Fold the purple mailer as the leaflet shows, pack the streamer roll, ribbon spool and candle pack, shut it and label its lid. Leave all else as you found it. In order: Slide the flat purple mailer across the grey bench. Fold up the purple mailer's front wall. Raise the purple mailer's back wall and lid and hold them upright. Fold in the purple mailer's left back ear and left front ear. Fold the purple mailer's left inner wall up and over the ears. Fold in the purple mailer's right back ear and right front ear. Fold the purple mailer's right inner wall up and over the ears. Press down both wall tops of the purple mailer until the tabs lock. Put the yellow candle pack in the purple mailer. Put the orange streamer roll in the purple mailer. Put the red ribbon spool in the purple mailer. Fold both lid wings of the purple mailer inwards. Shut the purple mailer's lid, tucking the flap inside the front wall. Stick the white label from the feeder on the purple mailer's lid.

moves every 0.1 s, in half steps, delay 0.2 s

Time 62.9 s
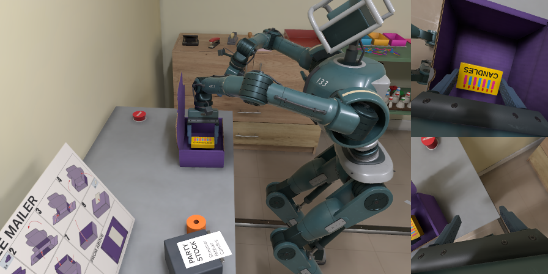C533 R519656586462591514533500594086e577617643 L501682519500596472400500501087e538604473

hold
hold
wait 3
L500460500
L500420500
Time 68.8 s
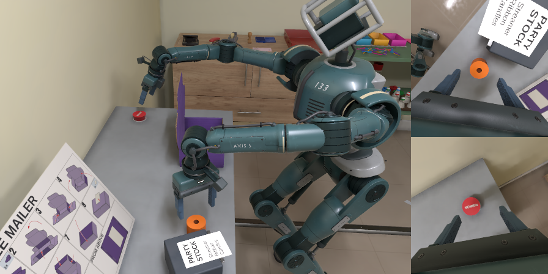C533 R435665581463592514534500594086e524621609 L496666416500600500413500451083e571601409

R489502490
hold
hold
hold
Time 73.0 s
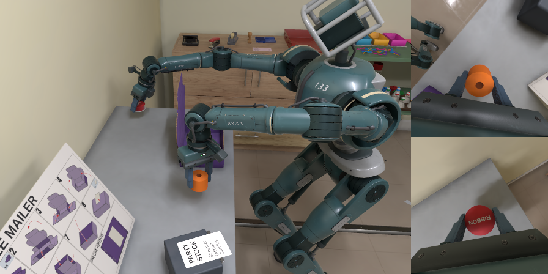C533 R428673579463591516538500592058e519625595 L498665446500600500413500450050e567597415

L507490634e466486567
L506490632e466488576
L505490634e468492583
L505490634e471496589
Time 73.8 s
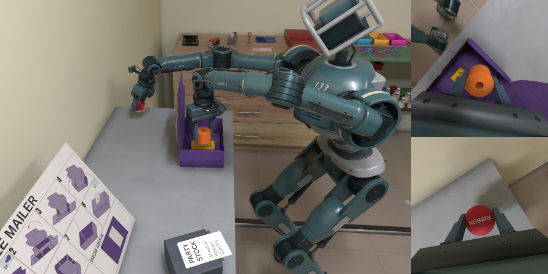C533 R428673579462591516538500592058e519625595 L501664502501600500413500451050e553592448

L500576500e488534503
L500558498
L500536500500500502513
hold
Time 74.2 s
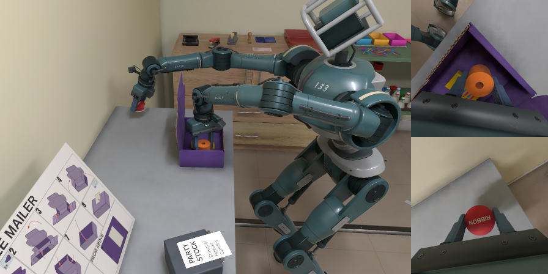C533 R428673579463591516538500592058e519625595 L501680505501600500413500451050e549600452

L500502498
hold
hold
hold
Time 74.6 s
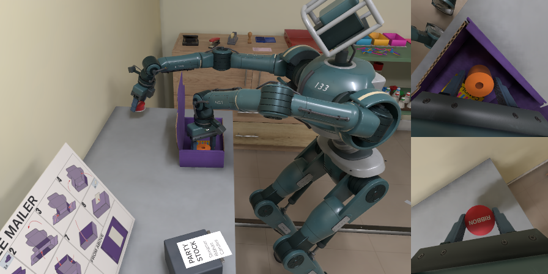C533 R428673579462591516538500592058e519625595 L501683505500600500413500451063e548603452

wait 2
R532478532 L500462500
R567456560 L500424500
R593450563500504500500 L502408501e516456496
R605460543500510500500 L504414493500500500473e519456492
R616472520500516500500 L511434450507502503500e530462442
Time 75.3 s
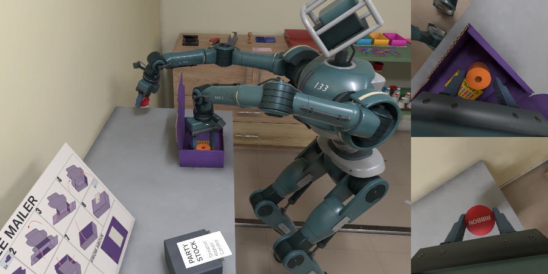C533 R434668585462591516538500592058e523623607 L501675505500600500413500451063e549599451

R624480502500522498500 L521452407514506505500e544472391
R627482491500524498500 L527460385518508506500e558482371
R627484489501524498500 L527460385518506506500e568492377
R626488487501524498500 L527460385517506504500e573504389
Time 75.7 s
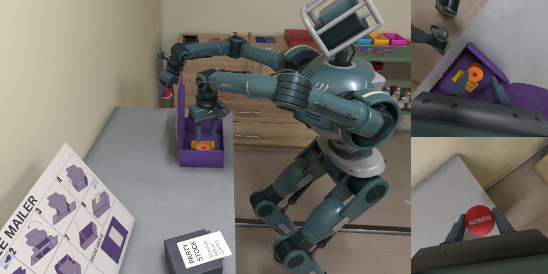C533 R459662590464591520548500588058e536621626 L503660494497600505412500453042e556590438

R622488476500526500500 L527462385517506504500e577512398
R606492451500528500500 L527462385516506507500e581518409
R583498425500528498500 L527460385516506507500e580524422
R551504402500526498500e435476431 L526462383515506505500e579528432
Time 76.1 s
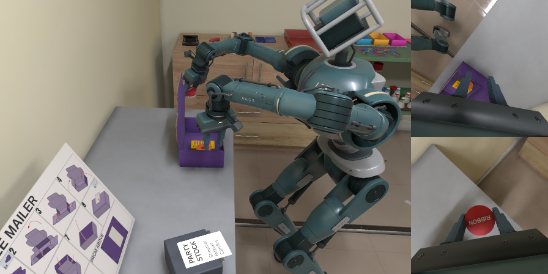C533 R486659586468591526563500577058e544620633 L509651469493598519410502457036e573591413

R523508388501524498500e425450409 L527462385515506505500e573528444
R508510385501522498500e432434393 L525462385516506507500e566528456
R504510386500520498500e447428385 L524464394516506507500e556526466
R503512388500520500500e456446383 L516478435509504504500e531514483
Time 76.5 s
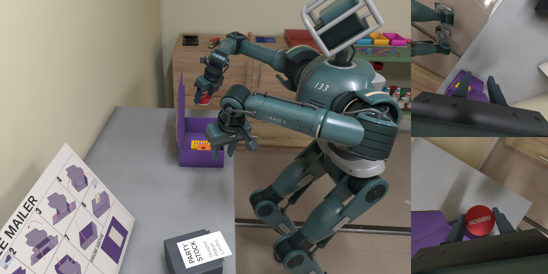C533 R498660565474591532577500564058e532615620 L515642443490594532408503462036e590597397

R503514397500518500500e466468389 L505494478
R501512436498510500500e483486434
R499504480498504500500e496496482
R500500500e500500502
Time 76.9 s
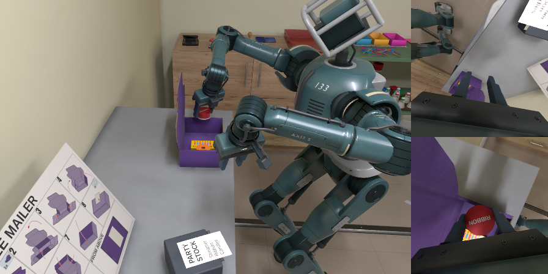C533 R498662541480591536586499551058e521603594 L518637428487591539406502465036e598600393

Re500500502
hold
hold
R501534494
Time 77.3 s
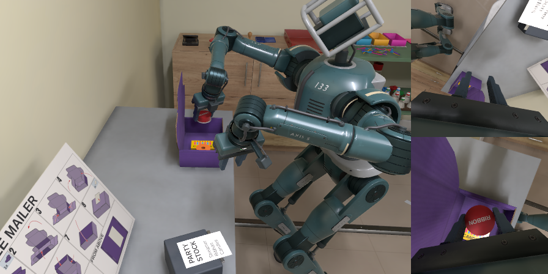C533 R498663538480591536587500549058e521602592 L518637429488591539406502465036e598600393

R501570487
R502582489
R501576496
R500560500
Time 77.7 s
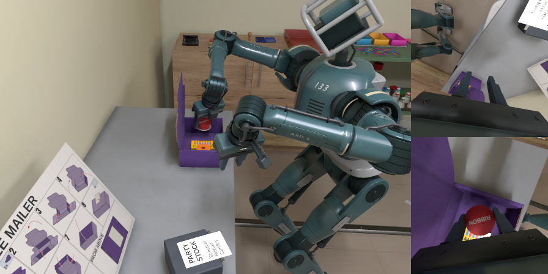C533 R498673537480591536587500550058e519606590 L518637429488591539407502465036e598600393

R500544500498500500511
R502522500
hold
R500500500
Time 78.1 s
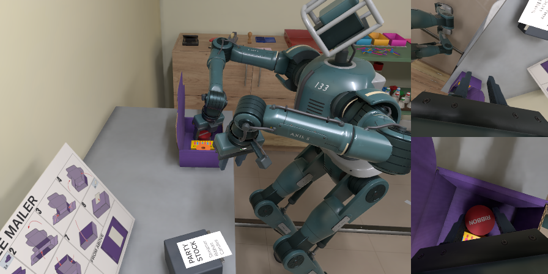C533 R498685536480591535587500549064e518613588 L518637429488591539406502465036e598600393

hold
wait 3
R500460500
R500422500
R500406500
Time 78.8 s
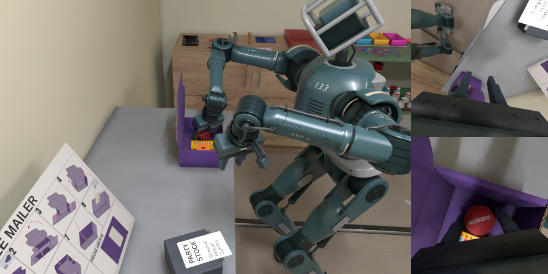C533 R498684536480591535587500550069e518613588 L518637429488591539406502465036e598600393

R498410500500500500467e514450507
R502422501495502495500
R506432501486506493500 L500498500
R506436501482510492500
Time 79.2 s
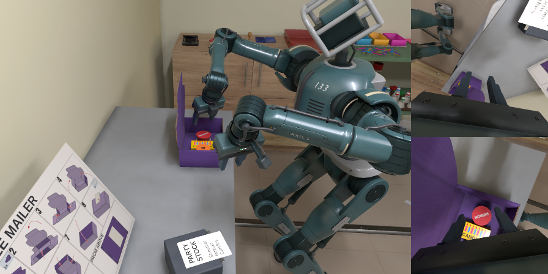C533 R498664536480592534587501549061e520604590 L518637429488591539406502465036e598600393

R506440501484508491500
R506464501491504496500
R502490501496502499500
R500500500
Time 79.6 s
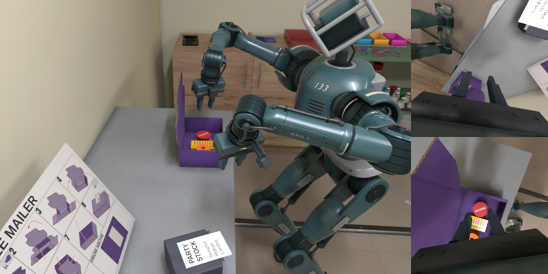C533 R500650536487596523589501545036e523599596 L518637429488591539406502465036e598600393

hold
B500500499
B498500490
B494499473
B490498456
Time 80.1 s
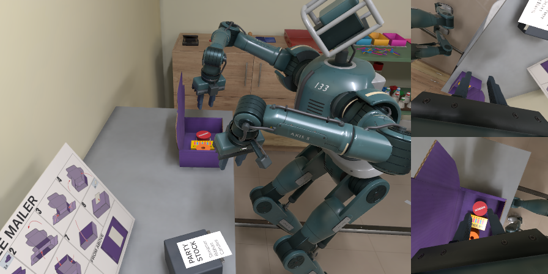C533 R500650537487597522590502544036e524599597 L518637429488591539406502465036e598600393

B488497444
B487497440
B488498442
B490498451
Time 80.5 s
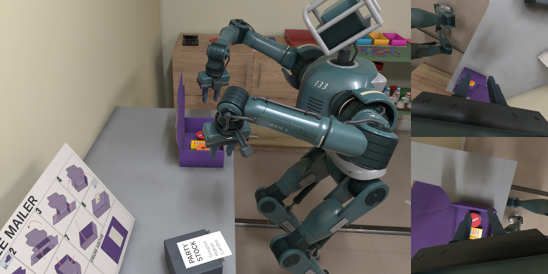C533 R506650552490597524594501533036e537599609 L511637443492591540403502476036e586600398

B493499465
B497499484
hold
hold
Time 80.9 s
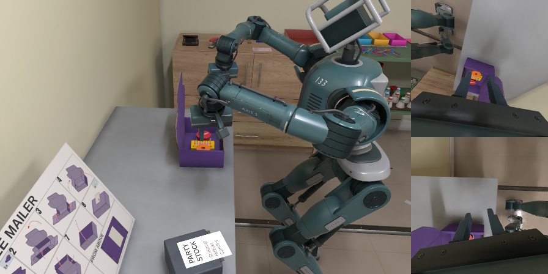C533 R517650571494597525598502518036e555599623 L505637462499591540400502491036e572600406

hold
hold
R452474487483508498500 L451496518515506501500
R405450473466514496500 L403494533530512503500
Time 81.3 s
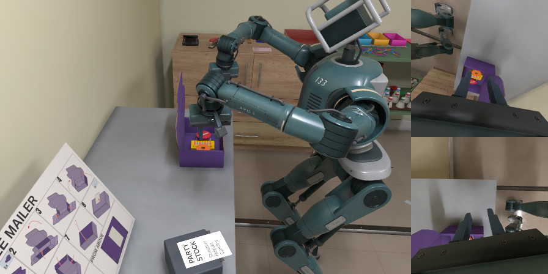C533 R517650571494597525598502518036e556599623 L505637463499591541400502491036e572600407

R395448471464514494500 L391498536533512502500
R406452475466514496500 L405496532531510503500e423518573
R414452477469514497500 L428494525523508503500
R421458479470512497500 L462496513
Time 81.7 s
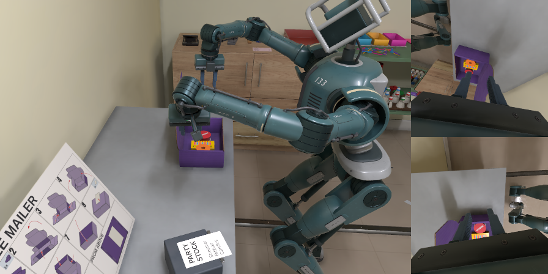C533 R501642568498600507600501510036e552600618 L489636468501583556400502499036e559603416

R425462478472510496500e478486433 L491500504502500501500
R438466480479508499500e482484430
R465480490488506501500e490492459
R489498498496502501500e498500492
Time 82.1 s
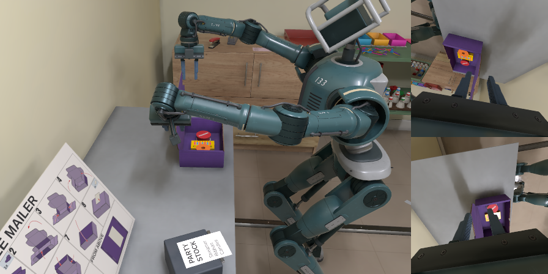C533 R484632563501599484600499500036e547599605 L479635472503577564400501503036e551605425

hold
hold
R504526491500504500488 L500528518502500500488
R507548486500506500500 L501554541
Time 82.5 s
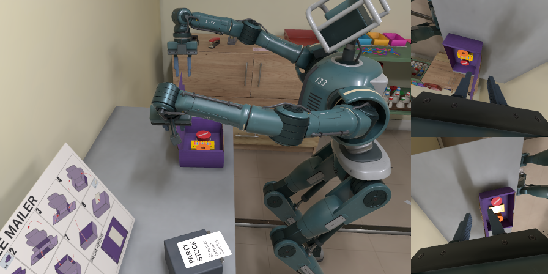C533 R479630562500598479600499498036e546598600 L479635472502577564400501502036e552605425

R504552489500504500500 L500556545500502500500
R502544491500502500500 L502544536
R502540491 L503526522
R500536492500500500476 L499508506500500500476
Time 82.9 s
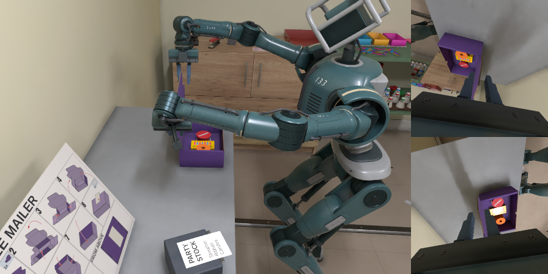C533 R480638560500598479600499495024e546601604 L479644479503576564400501503024e551609425

R499522494
hold
hold
hold
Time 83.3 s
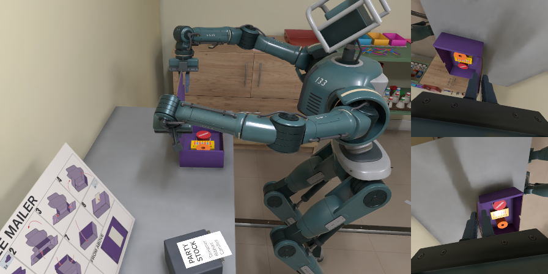C533 R480645559500598479600499495006e545604605 L479647481503577564400501503006e550610425

hold
R502498500500504500500 L502500501500494500500
R512498497500526502500 L511500502499472502500e534484459
R524498496501550504500 L523500503499450504500e558476433
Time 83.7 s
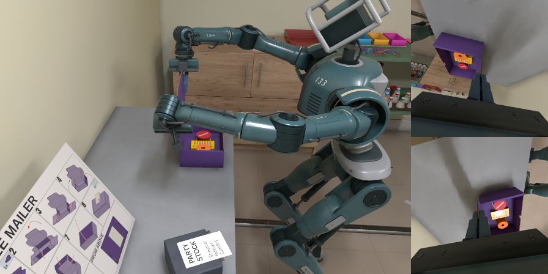C533 R480645559500598479600499494002e545604605 L479647481502577564400501503002e550610425

R531500493499564504500 L532502507499434504500e573474427
R530502489499572504500 L533502511501428506500e573466442
R528502487499566504500 L530502514501434506500e556454468
R524502488499556504500 L524502517501444506500e539450489
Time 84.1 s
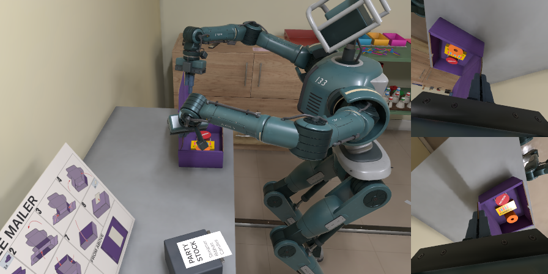C533 R485645557489598481590502457002e548602613 L484647482474576559407498463002e562606412

R520502489499550504500 L523502517503450505500e526448504
R518504488497548507500 L520504516503454505500e515456511
R516504488497546507500 L518504516504456507500e503476512
R513504487497544507500 L516504517504456507500e490496509
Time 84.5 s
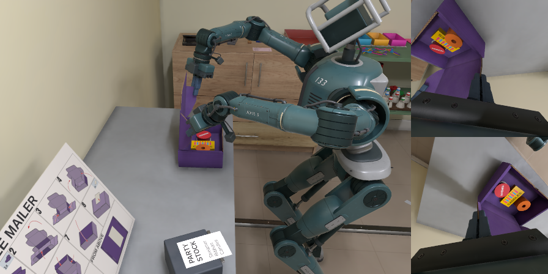C533 R490646554477596486565505424002e552598617 L490648485448573544431495427002e572596408

R515506486496546507500 L514506517506454507500e476514510
R518508481494552510500 L513508522507446511500e456530521
R517510477491560514500 L514508524509438514500e437534539
R517512477488562517500 L514510525512436518500
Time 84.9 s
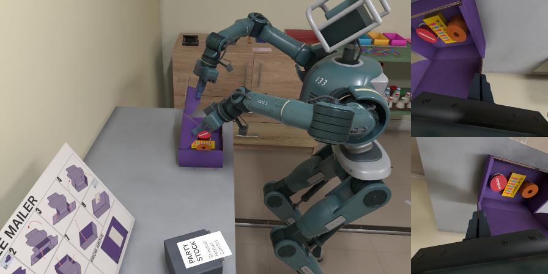C533 R493647551467594493534505406002e554595617 L494649488431568525461495408002e570594410

R517514477486560520500 L514512525515438521500
R522522487488542529500 L516518517513458530500
R526528496495518538500 L520524506505482540500
R529536501498504546500 L524532498501496547500e466540532
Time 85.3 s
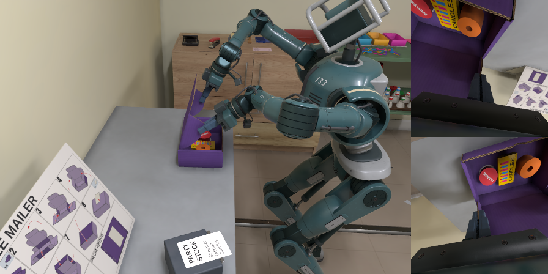C533 R497649546452587503491498400002e554590612 L498652494417555496506502400002e556599423

R530544503499502549500 L522538497500498551500e461552544
R525546502499502549500 L518540498500498551500
R521546501499502548500e468534460 L514540499501498549500e464590541
R515532501498500533500e474528469 L510528498500496535500e481574525
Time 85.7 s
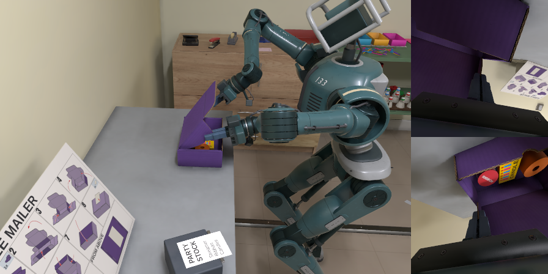C533 R503657546423564504489494401002e553590612 L503659494402521495507508401002e547608431

R506514501 L503512497
R502504501
L498498499500498500500
hold
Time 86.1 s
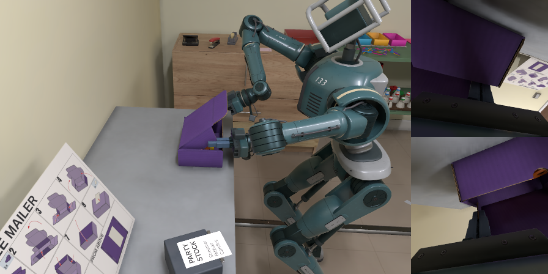C533 R506662545412547504491492401002e548595605 L505664494400501495505509401002e543621437

R500502502498502499522
hold
hold
L498498500
R500500500
